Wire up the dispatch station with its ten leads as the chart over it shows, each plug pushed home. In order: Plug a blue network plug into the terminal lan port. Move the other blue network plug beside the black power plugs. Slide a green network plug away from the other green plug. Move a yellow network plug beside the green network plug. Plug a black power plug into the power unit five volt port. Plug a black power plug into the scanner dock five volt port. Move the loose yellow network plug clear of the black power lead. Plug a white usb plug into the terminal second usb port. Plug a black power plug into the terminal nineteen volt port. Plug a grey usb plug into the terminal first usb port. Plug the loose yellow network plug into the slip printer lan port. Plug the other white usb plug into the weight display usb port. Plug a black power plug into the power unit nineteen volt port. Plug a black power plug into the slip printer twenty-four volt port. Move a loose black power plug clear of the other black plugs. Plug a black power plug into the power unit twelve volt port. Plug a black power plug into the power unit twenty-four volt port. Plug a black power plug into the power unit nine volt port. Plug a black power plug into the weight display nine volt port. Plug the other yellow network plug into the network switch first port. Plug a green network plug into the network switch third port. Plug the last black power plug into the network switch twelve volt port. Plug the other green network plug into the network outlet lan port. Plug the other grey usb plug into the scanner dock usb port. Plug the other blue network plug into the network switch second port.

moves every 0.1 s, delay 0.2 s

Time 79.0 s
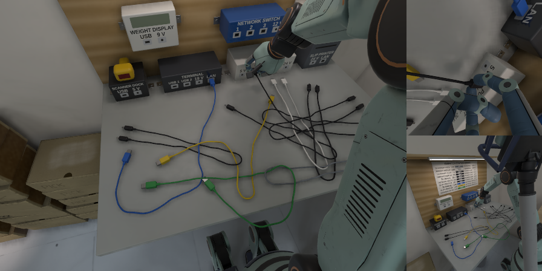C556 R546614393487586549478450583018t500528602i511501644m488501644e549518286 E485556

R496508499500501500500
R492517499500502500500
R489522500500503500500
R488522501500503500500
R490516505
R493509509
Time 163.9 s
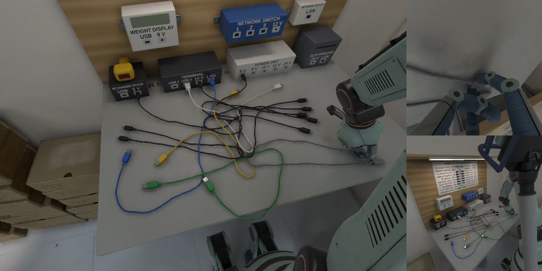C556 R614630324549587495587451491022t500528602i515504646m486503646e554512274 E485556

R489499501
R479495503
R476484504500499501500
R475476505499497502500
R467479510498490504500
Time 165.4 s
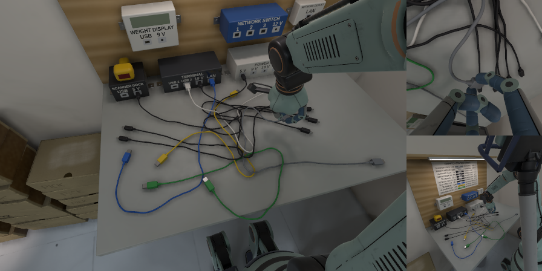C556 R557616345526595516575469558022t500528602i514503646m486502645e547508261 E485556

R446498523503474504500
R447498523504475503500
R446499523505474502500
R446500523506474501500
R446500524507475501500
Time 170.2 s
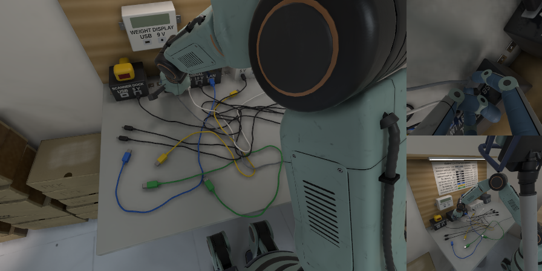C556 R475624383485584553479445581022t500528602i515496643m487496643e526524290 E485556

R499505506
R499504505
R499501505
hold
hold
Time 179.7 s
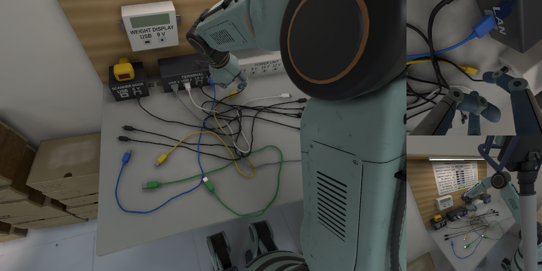C556 R525619381536588531567453557036t500529602i522512647m479512646e533523291 E485556

R498512510501484500500
R499515507501489499500
R500515503
R502511498500499500500
R505504494
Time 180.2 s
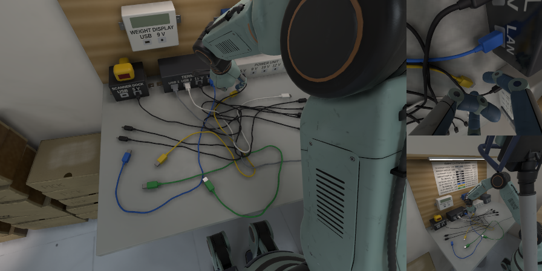C556 R524625385529587539552451570036t500528602i522512647m479512646e534524292 E485556

R506501493
R505503494
R504504496
R502506496500501500500
R499505497500507500500
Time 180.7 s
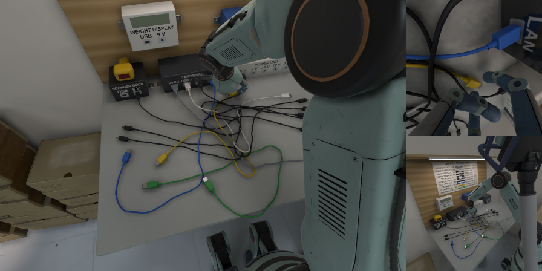C556 R526628383529587539552451570036t500528603i522512647m479512646e534523292 E485556

R496504498500513500500
R494502498500517500500
R494501497500517500500
R497500498500511500500
hold
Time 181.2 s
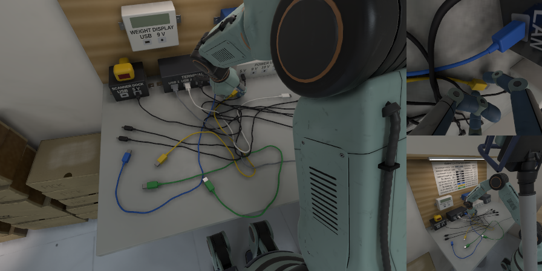C556 R525630381535587534563451561036t500529602i522512647m480514647e532526294 E485556

hold
hold
Ri492496500m507493500
Ri484491495m514489495
Ri484491495m515489495
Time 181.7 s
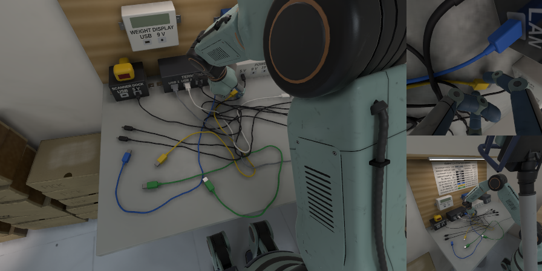C556 R525630381538587531568451554036t500529602i521512647m480514647e531527295 E485556

Ri483491492m516488492
Ri481492490m517489490
Ri481494491m519489488
Rm519492488
Ri482497492m519493489
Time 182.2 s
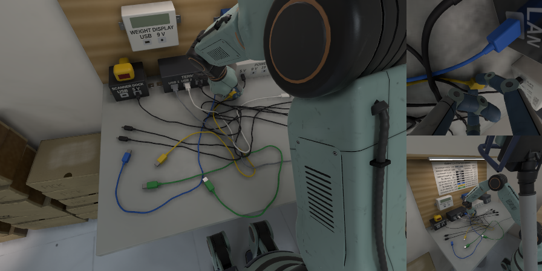C556 R525630381538587531568451554021t500528603i513503645m487504645e531527295 E485556

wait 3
R499493501
R499485501
R499481501
R500483501
R500490501
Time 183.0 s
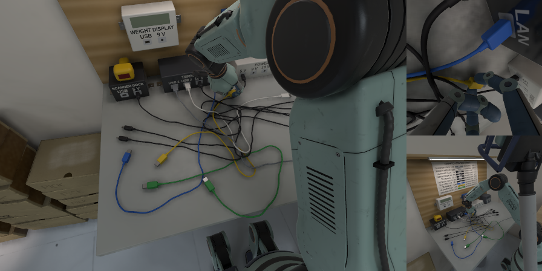C556 R525626381538587531568451554021t500529602i514501645m487502645e531526294 E485556

hold
hold
R500500500
hold
hold
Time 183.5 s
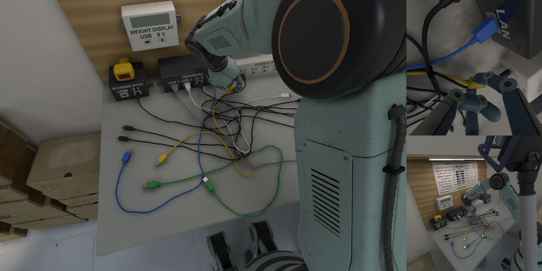C556 R524622382538587531568451554021t500528603i513501645m487501645e532525293 E485556

R507498502500502500500
R518494505500506500500
R529492508500508500500
R535491510500509500500
R538493511500509500500
R538497510500508500500
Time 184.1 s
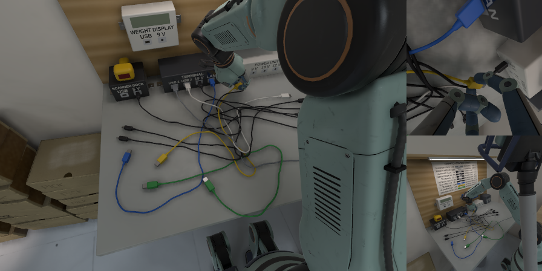C556 R531620383540587528572451549021t500529602i513501645m487501645e534525294 E485556

R538499511500506499500
R537500511500505499500
R538502511500505500500
R538502510501505500500
R536502510501505499500
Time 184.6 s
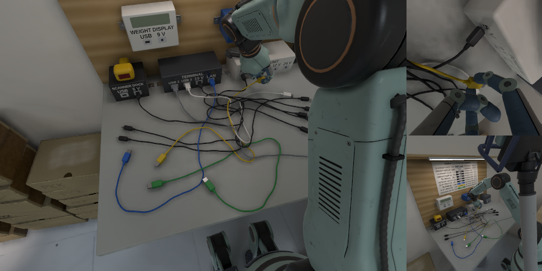C556 R552618389544587522578451539020t500528603i513500645m487500644e540527298 E485556

R530502508500504499500
R519501505500503500500
R508500502
hold
hold
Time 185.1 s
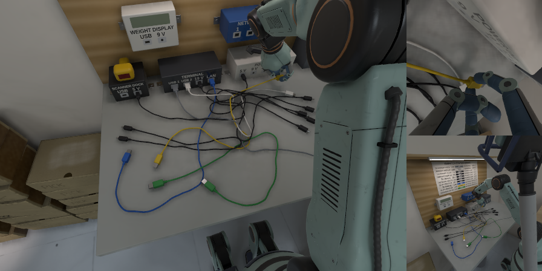C556 R569619394545587519581451533021t500529602i514500645m487500644e545529302 E485556

hold
hold
R512500503500500499500
R524500506
R533501508501499499500
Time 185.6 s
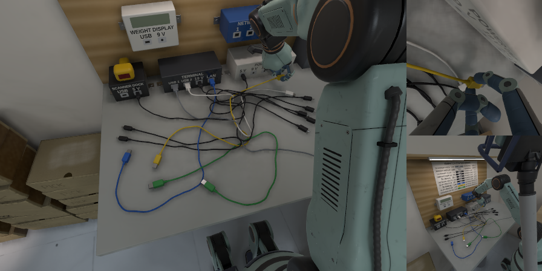C556 R569619394545587519581451532020t500528603i514500645m487500644e545530302 E485556

R536500508501499498500
R537499508501500498500
R538500509501500498500
R538501509501500498500
R536500509501500498500
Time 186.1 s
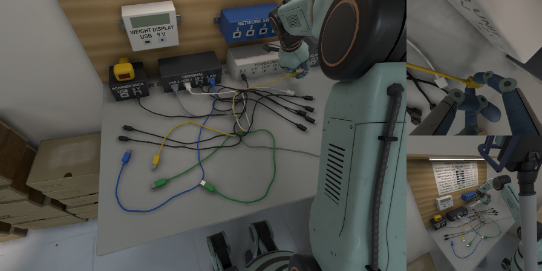C556 R586619398547586520580449532021t500529602i514500645m488499644e551532305 E485556

R531500507501500498500
R525500506
R515500503
R505501501
hold
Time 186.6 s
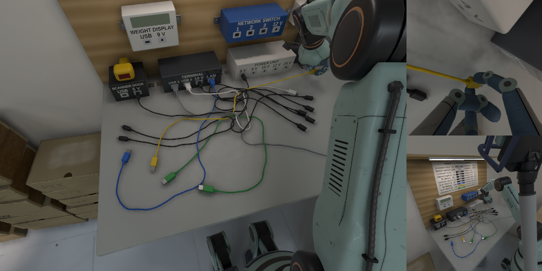C556 R604619402550584521578446532020t500528603i514500645m488499644e557536309 E485556

hold
hold
hold
R511500502500499499500
R523500504
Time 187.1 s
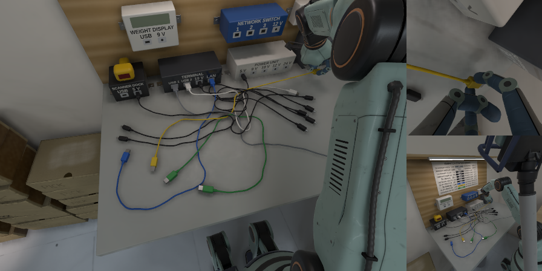C556 R605619402550584521578446532021t500529602i514500645m488499644e558536309 E485556

R531500505500499499500
R535500506501499499500
R535499506501499499500
R536500506501499499500
R535500506
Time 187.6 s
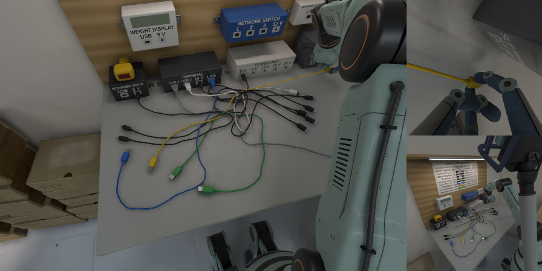C556 R619619405551583522577445533020t500528603i514500645m488499644e563539311 E485556

R535500506501499499500
R530499505501499498500
R523500504
R512500502
R505500501
